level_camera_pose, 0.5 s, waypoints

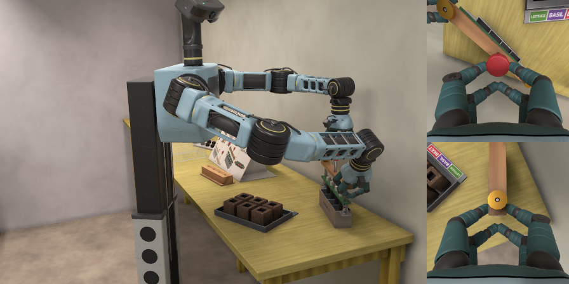R 406 474 1207, 0 82 57, 100 0 1, 21, tips 18 -19 130, 19 18 130, -19 5 125, -19 -5 125. L 419 390 1368, 1 100 0, -67 0 74, 29, tips 19 22 130, 19 -23 130, -19 -5 125, -19 5 124. Base. Camera 622, -1 24 97, 100 4 0
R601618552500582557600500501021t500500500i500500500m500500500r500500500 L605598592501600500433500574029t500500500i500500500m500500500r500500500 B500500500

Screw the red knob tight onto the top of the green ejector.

R601618552500582557600500500006t500530486i502455463m500471477r500529477 L604597592500600500429500570045t500510501i500490500m500484504r500516504
